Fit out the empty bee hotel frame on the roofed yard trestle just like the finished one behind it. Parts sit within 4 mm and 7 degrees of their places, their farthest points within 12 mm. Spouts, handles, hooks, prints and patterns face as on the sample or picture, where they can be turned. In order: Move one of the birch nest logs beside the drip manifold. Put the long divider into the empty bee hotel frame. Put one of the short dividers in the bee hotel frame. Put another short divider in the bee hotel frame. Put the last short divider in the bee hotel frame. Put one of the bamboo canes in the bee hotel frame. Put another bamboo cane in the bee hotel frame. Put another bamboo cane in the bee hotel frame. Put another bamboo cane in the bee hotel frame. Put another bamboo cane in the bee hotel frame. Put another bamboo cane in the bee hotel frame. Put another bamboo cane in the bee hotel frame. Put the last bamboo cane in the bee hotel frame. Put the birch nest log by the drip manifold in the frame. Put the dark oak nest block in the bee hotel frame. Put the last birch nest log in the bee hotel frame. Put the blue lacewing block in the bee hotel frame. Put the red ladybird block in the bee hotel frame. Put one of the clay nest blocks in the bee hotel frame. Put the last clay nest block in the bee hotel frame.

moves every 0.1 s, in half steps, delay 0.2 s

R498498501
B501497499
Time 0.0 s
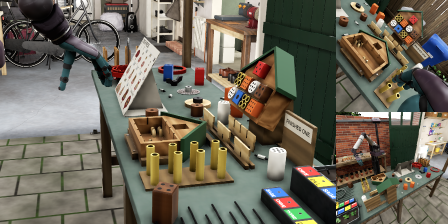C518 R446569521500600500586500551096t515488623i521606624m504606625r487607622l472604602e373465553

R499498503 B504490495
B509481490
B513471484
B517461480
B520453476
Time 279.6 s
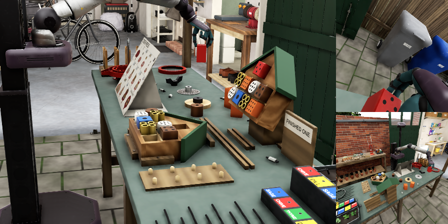C518 R547586797500600499600500493043t515516624i524574625m506574625r490542556l478542551e443517752

B500439500
B500435500
Rt503523496r500501499 B500433500
B500432500
B500432500
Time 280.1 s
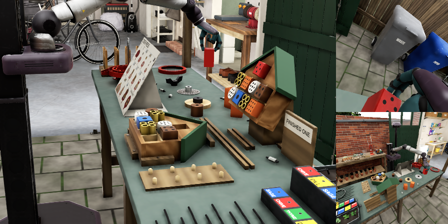C518 R554586766500600500600500493043t515516625i524574625m506574625r490542556l478542551e450517724

B500435500
B500440500
B500447500
B500454501
B500463501
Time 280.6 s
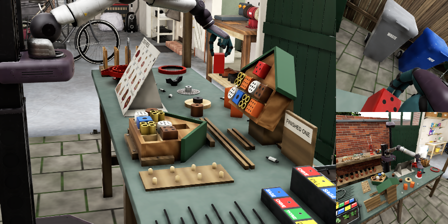C518 R563586733500600500600500493043t516516625i524574625m506574625r490543556l478542551e458517690

Rt501523495 B500473500
B500484499
hold
hold
hold
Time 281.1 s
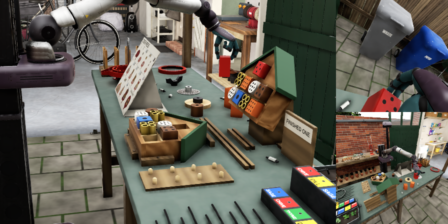C518 R566586717500600500600500493043t516516625i524574625m506574625r490543556l478542551e463517673

hold
hold
R492498484500496500500
R487498470500490500500
R476496445500478500500
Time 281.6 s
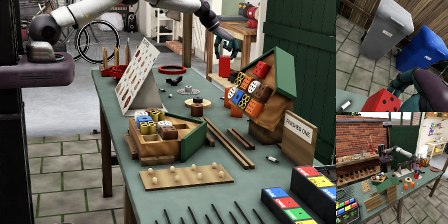C518 R566586718500600500600500493043t516516625i524574625m506574625r490543556l478542551e463517673

R466496416500468500500
R455498384500456500500
R445500362501446502500
R439500350503440501500
R435498347503438501500
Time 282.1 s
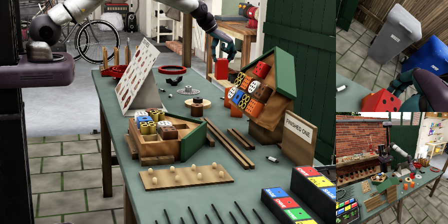C518 R560586702500600499599500515043t516516625i524574625m506574625r490543556l478542551e460503660

R435498347502436499500e482498286
R436496349500436500500e474526282
R437496346500436500500
R439496345503438501500
R439496344503438501500t500523496
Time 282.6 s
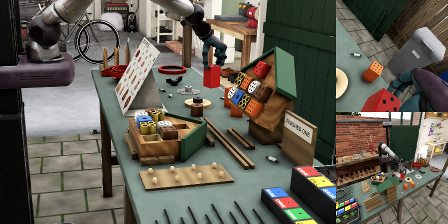C518 R546587669501600499581500558043t516516625i524574625m506574625r490543556l478542551e456496617

R439498344503436501500
R437498344501436502500
R437500344501436502500
R437500346501438502500
R437502346501438502500
